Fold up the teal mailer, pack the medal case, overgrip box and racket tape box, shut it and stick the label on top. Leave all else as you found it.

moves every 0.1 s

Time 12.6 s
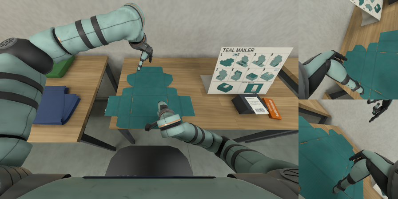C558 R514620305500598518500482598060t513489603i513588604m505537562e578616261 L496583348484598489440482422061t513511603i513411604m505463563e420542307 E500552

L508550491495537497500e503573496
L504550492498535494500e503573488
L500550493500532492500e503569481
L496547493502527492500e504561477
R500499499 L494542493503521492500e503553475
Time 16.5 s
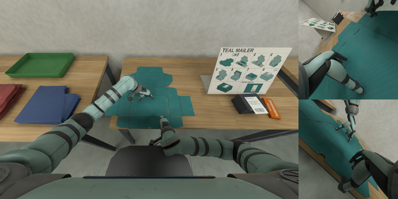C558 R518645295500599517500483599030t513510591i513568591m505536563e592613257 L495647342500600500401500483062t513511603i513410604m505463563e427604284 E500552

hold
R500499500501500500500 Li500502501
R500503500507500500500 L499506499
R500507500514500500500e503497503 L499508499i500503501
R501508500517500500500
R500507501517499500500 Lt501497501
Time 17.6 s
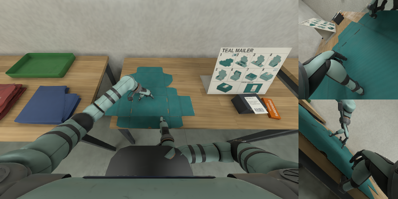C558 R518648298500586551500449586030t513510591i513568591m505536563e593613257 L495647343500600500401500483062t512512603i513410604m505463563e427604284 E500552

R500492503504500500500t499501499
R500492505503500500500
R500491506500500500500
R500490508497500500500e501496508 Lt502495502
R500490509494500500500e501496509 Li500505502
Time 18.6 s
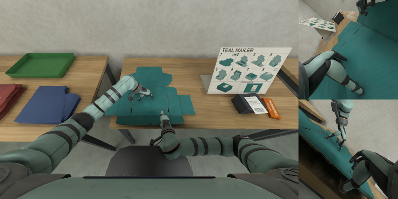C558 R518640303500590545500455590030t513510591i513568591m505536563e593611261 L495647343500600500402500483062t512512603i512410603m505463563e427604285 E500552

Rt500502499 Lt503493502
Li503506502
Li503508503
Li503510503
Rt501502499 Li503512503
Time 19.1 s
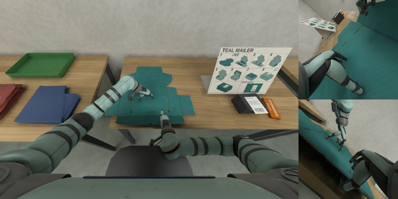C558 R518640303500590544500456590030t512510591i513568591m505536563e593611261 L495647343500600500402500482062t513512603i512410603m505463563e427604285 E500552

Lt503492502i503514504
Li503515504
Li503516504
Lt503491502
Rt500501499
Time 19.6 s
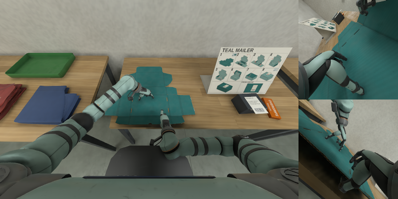C558 R518640303500590544500456590029t513511591i513568591m505536563e593611261 L495647343500600500402500482062t513512603i513411603m505463563e427604284 E500552

Lt503493502
Lt502494501
hold
Rt501500500
Lt502495501
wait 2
Rt500501499
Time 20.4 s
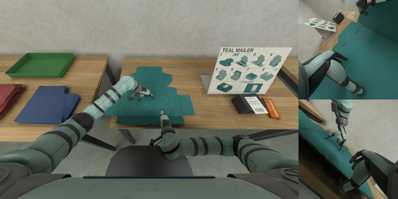C558 R518640303500590544500456590030t513510591i513568591m505536563e593611261 L495647343500600500402500482062t513512602i513411603m505463563e427604284 E500552

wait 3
Lt502494501
hold
hold
R500488510499500500500t500502499
R501479519498499500500
R501478525
R500482528e500488520
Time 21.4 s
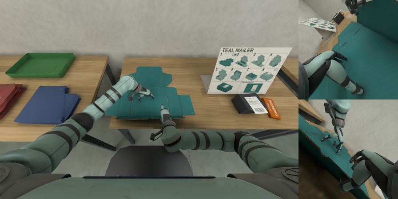C558 R519634310499590543499457590030t513510591i513568591m505536563e594608265 L495647343500600500402500482062t513511602i513411603m505463563e427604284 E500552

R500487530499500500500
R500493531497500500500
R500501531495500500500
R499508530495500500500e498487519
R499511525496500500500
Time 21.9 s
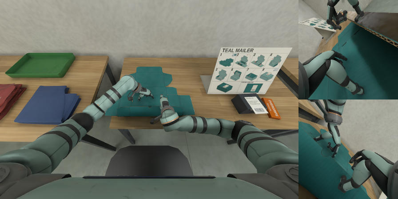C558 R518634325499593537499463593029t513511590i513568591m505536563e593602275 L495647343500600500402500482062t513511602i513411603m505463563e427604284 E500552

R500511518497500500500
R500507509 Lt501494501
R500501502
R500492492502500500500
R501484482504500500500t500499500
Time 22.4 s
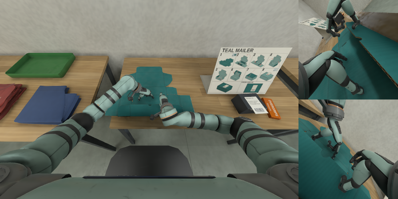C558 R519635328500593536499464593028t513511590i513568591m505536563e593601277 L495647343500600500402500482061t513511602i513411603m505463563e427604284 E500552

R501485474504500500500t500499500e504508488
R500490472504500500500
R500495474504500500500
R500498479502500500500
R500496488496500500500
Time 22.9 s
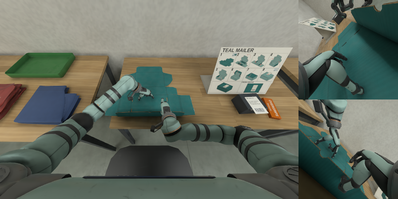C558 R519630315499591542499458591029t513511591i513568591m505536563e594606269 L495647343500600500402500482061t513511602i513411603m505463563e427604284 E500552

R500492497491500500500
R500486503486500499500t500499500e493500506
R499481506484500499500
R499486505490500500500
hold
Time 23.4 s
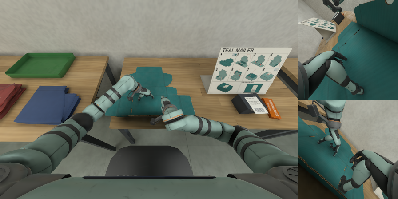C558 R519624315500598522499478598030t513510591i513568591m505536563e590607270 L495647343500600500402500482061t513511602i513411603m505463563e427604284 E500552

R500498500499500500500 Li501515503
hold
hold
Lt501494501i502515504
hold
hold
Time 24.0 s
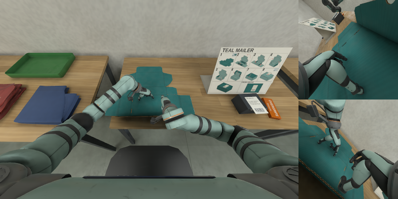C558 R519624315500598521499479598030t513510591i513568591m505536563e590607270 L495647343500600500402500482061t513511602i513411604m505463563e427604284 E500552

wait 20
Lt500494501
hold
hold
hold
hold
hold
hold
hold
hold
hold
hold
R506501513495495499500
R511503526489490498500
R514503530486488498500
R514502530486487498500
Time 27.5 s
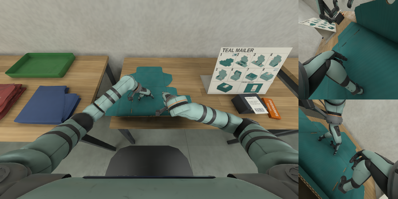C558 R523626323501600507486493599030t513510591i513568591m505536563e596598277 L495647343500600500402500482061t513511602i513411604m505463563e427604284 E500552

R514502530488487498500
R514502529490486499500
R514502527493484500500
R513502524496483500500
R512502521499482501500
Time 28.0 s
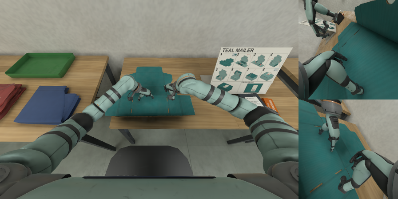C558 R530628337504600491459510591030t513510591i513568591m505536563e602587282 L495647343500600500402500482061t513511602i513411604m505463563e427604284 E500552

R512502519501482502500
R512503517502482503500
R511503515503482503500
R511502515503483502500
R511503515503483502500
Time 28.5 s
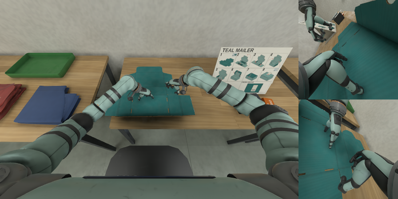C558 R536629347502600495431505572030t513510591i513568591m505536563e605584282 L495647343500600500402500482061t513511602i513412604m505463563e427604284 E500552

R511503516503482503500
R510504516504482503500
R510506515505483503500
R511509514505483503500
R511513514506483504500
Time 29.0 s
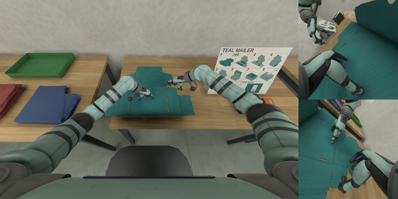C558 R542633356496600502411495545030t513510591i513568591m505536563e602585284 L495647342500600500402500482061t513511602i513412604m505463563e427604284 E500552

R510517513507484505500
R509521512507485506500
R509524510507486505500
R504522505505491503500
R499518501 Lt501494501
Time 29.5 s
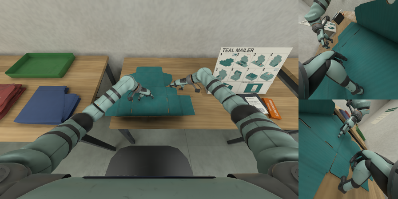C558 R547644361484598511404482519030t513510591i513568591m505536563e592591286 L495647342500600500402500482061t513511602i513412604m505463563e427604284 E500552

R498513500501500499500
R498509500
R499505500
R497502500
R494501500
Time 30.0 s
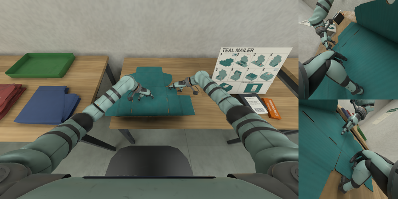C558 R546649362485598512403483519030t513510591i513568591m505536563e590593286 L495647343500600500402500482060t513511602i513412604m505463563e427604284 E500552

R492501500500500501500 Lt501495501
R494499499501500508500t501501500
R497497499503500515500
R498494499504500518500
R498492499504500518500
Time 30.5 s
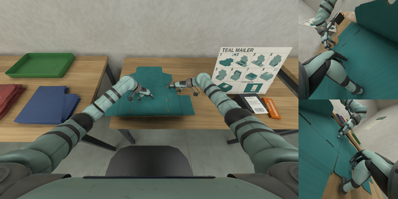C558 R544647362468593516408465518031t512508591i513568591m505536563e588596284 L495647343501600500402501482060t513511602i513413604m505463563e427604284 E500552

R498489500503500516500
R497487500502500513500t502504499
R495487499502500509500
R494487499501500506500t501504498
R492485500500500504500t502505498
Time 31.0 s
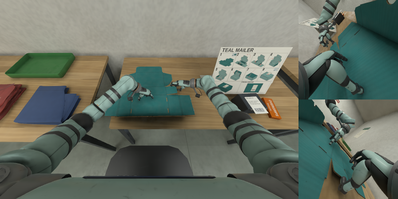C558 R544641362450584519417447516031t512509591i513568591m505536563e588598283 L495647343501600500402501482060t513510602i513413604m505463563e426604284 E500552

R490484500
R487485499
R486488499500500500500
R496494500499500498500t502500500
R507501500499500495500t502499500
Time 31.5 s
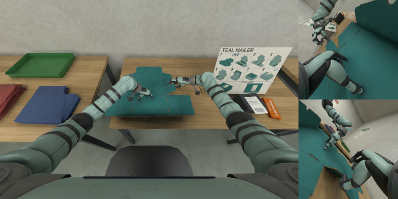C558 R541634362450585519417447517026t513513590i513568591m505536563e591597282 L495647343501600500402501482059t513510602i513413604m505463563e427604284 E500552

R512510501498500491500t501498500e506492504
R512519501498500488500t499497501e502492506
R507523501498500487500
R502522500497500487500
R499513500498500492500
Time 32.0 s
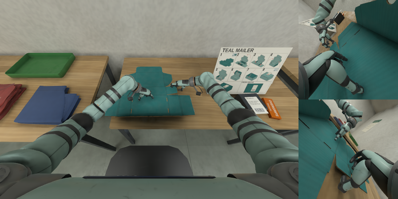C558 R547645362469594515408466518030t513510591i513568591m505536563e591594284 L495647343500600500402500482059t513510602i513413604m505463563e427604284 E500552

R499504500500500497500
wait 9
Li501513503
hold
hold
hold
R499499500
hold
hold
hold
Li502513503
hold
hold
hold
hold
hold
hold
hold
hold
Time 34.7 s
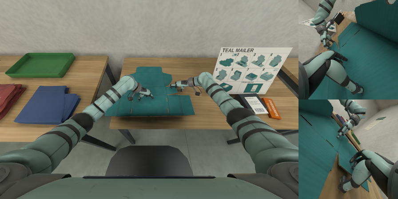C558 R547646362471595515407469518030t513510591i513568591m505536563e591594284 L495647342500600500402500482059t513510602i513413604m505463563e427604284 E500552

R497502500
R493504500500500501500
R488502500500500504500
R484496500501500507500
R486486500502500507500
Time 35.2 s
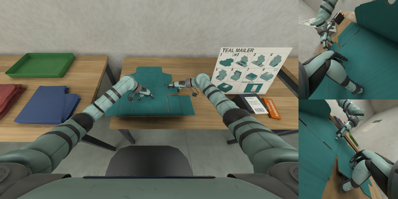C558 R541646362465592516409462518030t513510591i513568591m505536563e588596285 L495647342500600500402500482059t513510602i513413604m505463563e427604284 E500552

R491477500501500506500
R489473499501500504500
R483473499
R477477499
R473483500
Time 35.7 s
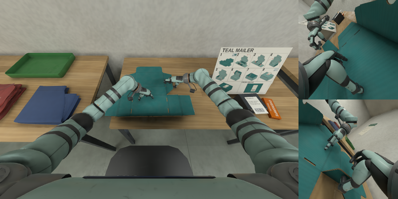C558 R532633362461590517411458517030t513510591i513568591m505536563e590595284 L495647343500600500402500482059t513510602i513413604m505463563e427604284 E500552

R471489504
R470494506499500498500
R470503504499500496500t499501499
R471511501499500494500
R473518500499500493500e481497510
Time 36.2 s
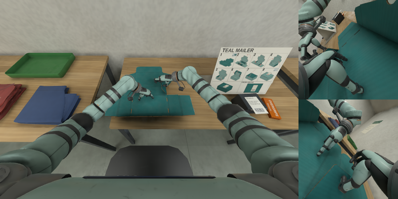C558 R516635363467593515408464518029t512511591i513568591m505536563e582594289 L495647343500600500402500482059t513510602i513413604m505463563e427604284 E500552

R477523500499500494500
R483524500499500495500
R489522499 Lt501496501
R495512499
R499504500500500499500t501499500
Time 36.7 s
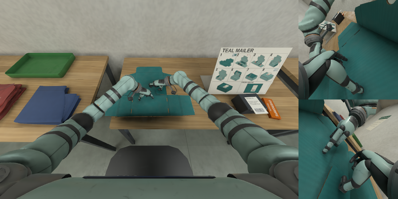C558 R510645363472595514406470518029t512511590i513568591m505536563e573595291 L495647343500600500402500482059t513510602i513413604m505463563e427604284 E500552

R500500500 Li502513503
hold
hold
hold
Lt501496500
Rt501499500
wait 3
Rt501498500
hold
hold
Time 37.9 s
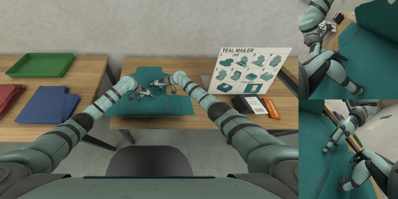C558 R510645363473595514406471518030t513510591i513568591m505536563e573595291 L495647343500600500402500483059t513510602i513413604m505463563e427604284 E500552

Rt500499500 Lt502496501
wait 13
R503478499498499501500t500505500i500495500
R507457497495497501500
R513452494495496502500i500495500
R519458490496496502500t501504499i501495500
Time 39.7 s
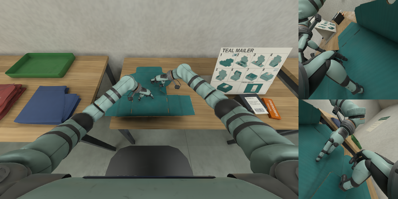C558 R513631362472596509406471516024t513514591i513564591m505536563e580590292 L495647343500600500402500483059t514510602i513413604m505463563e427604284 E500552

R531473484498497503500t501503500i501495500
R541489479500498504500i501495500
R546498477502499504500t500501500i500495500
R546500477502499504500t500502500i500495500
R546501476502499504500t500504500i500495500e534502470
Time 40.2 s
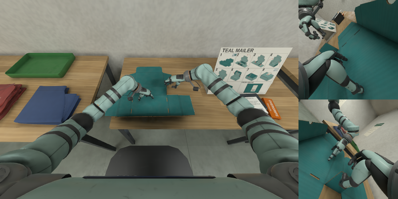C558 R534625351466594509407465513016t514518591i514556591m505536563e600591280 L495647343500600500402500483059t514510602i513413604m505463563e427604284 E500552

R545502475502499504500t501504500i501495500
R543504473502499504500t501504500i501495500
R540508471503499504500t501504500i501495500
R534515467504499505500t500504500i500495500
R527521463504498505500t500504500i500495500
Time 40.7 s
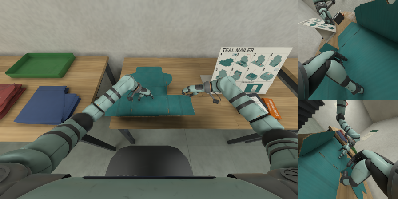C558 R556629335459590515410457510007t515524591i515549592m505536563e614593260 L495647343500600500402500483059t514510602i513413604m505463563e427604284 E500552

R523524461504498504500t500504500i500495500
R519525460505498503500t500504500i501495500
R511523457504498503500t500504500i501496500
R502519454503498503500t500504500
R495516452502498502500t500505500
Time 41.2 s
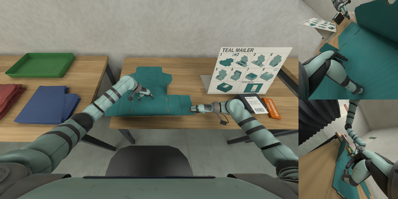C558 R564641312452585521413451503000t515529591i516543592m505536563e617599236 L495647343500600500402500483059t513510602i513413604m505463563e427604284 E500552

R489514456502498501500t500505500
R477510480501498501500t500505500
R466506505500497500500t500505499
R467501520t501505497i501495497m500500499
R474496527499498500500t500502498i500497498m500500497
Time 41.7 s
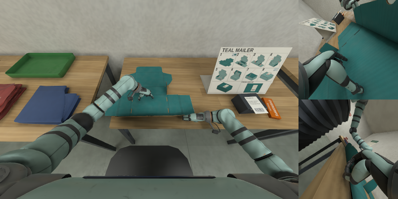C558 R551647306451585521413450499000t514534591i517543592m505536563e612604232 L495647343500600500402500483059t513510602i513413604m505463563e427604284 E500552

R483491531
R487487534498499500500m500500497
R479485534495497500500t501502499m500500498
R469486530492496499500m500500498
R460491519489494499500t501502499
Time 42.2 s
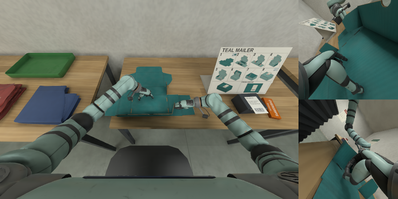C558 R539641323450586511414450498000t514533591i516542591m505536558e606605254 L495647343500600500402500483059t514510602i513413604m505463563e427604284 E500552

R455496506487492499500
R456501492487493500500e482500526
R461506481489494500500t500501499
R471508475493496500500
R481507475496498500500
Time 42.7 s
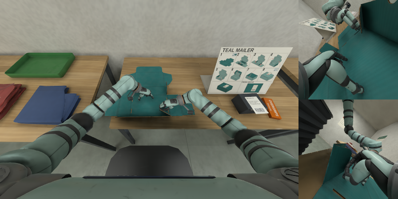C558 R518643316450586487414450498000t514533591i516542591m505536558e598606265 L495647342500600500402500483059t514510602i513413604m505463563e427604284 E500552

R491504484
R498500496i500499499
R502491510501501498500t501505498i501496498
R505482520503502496500t502510494i502492494m500501499 Li501513503
R506474519504502494500t502513492i503489492m500500498
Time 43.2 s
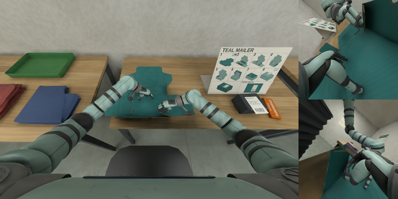C558 R517640317453587488412452499000t515534590i517542591m505537557e598604266 L495647343500600500402500483059t514510602i513413604m505463563e427604284 E500552

R505468513504503492500t503515491i503487491m500500497
R504464508504504491500t503516490i503486490
R504466504504504491500t503518488i504484488m500500498
R503479502503503495500t503519487i504484486m500501498
R501492501t503517488i504486488
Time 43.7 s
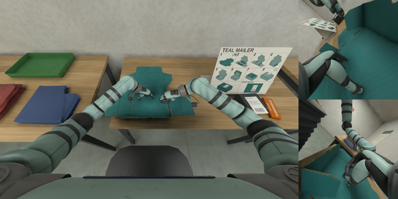C558 R520625321466594497406466502000t514534590i516541591m505537554e606594272 L495647343500600500402500483059t513510602i513413604m505463563e427604284 E500552

Rt502512492i503489492m500500498
Rt502507495i502494495m500500498
Rt501502498i501498498
Rt500500499i500500499m500501499
Ri500501500m500500502
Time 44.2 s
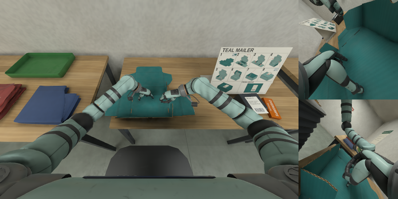C558 R520624322465594497406465502000t514533590i516542591m505538551e606594272 L495647343500600500402500483059t513510602i513413604m505463563e427604284 E500552

Rt500500499m500500503
Ri501500499m500499504 Li502513503
Ri501499499m500500503
R499499500t501507496i501493496m500500503
Rt503514491i503488491m500500501
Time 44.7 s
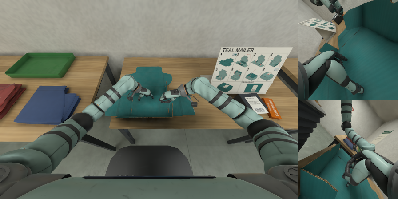C558 R520624322465594497406465502000t514533589i517542590m505537556e606594272 L495647343500600500402500483059t513510602i513413604m505463563e427604284 E500552

Rt503516490i503486489m500500498
Rt502511493i502491493 Lt503496501
Rt502507496i502494496
Rt501502499i501499499m500500498
Rt501499500i501501501m500500498
Ri501502501m500501500
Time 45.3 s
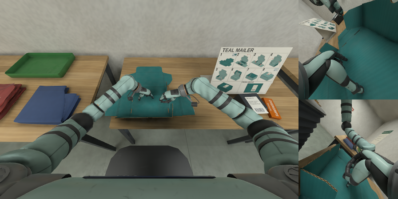C558 R520624321465594497406465502000t514533589i517542590m506537553e606594272 L495647343500600500402500483059t514510602i513413604m505463563e427604284 E500552

Rm500500502
Rm500500503
Rt501508496i501493495m500499503
Rt502514491i502487490m500500501
Rt503516489i504485488m500500499
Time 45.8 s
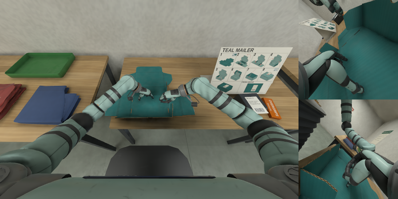C558 R520624321465594497406465502000t514534589i516542590m506537556e606594272 L495647343500600500402500483059t514510603i513413604m505463563e427604284 E500552

Rt502511492i503490492m500500498
Rt501507496i502494496m500500498
Rt500502498i501498499m500500498
Rt500498500i501502501m500500498
Rm500501499
Rm500500501 Lt502496501
